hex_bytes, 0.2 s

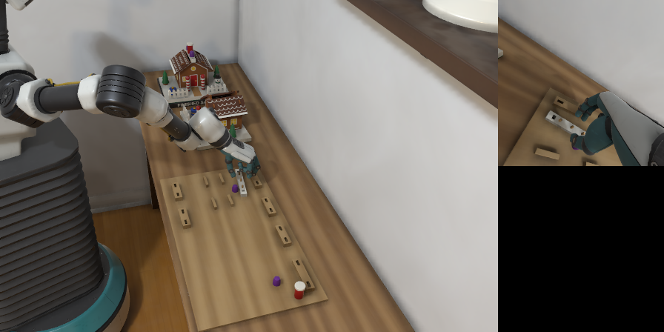R 5 902 1153, 0 100 0, 99 0 13, 32, tips 15 23 124, 24 70 126, 6 70 125, -10 40 66, -22 39 60. Base. Camera 955, 2 60 80, 100 -3 0

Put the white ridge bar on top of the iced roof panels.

8058008678058047C8ABF800800800800800800800800800800800800800800800800800800
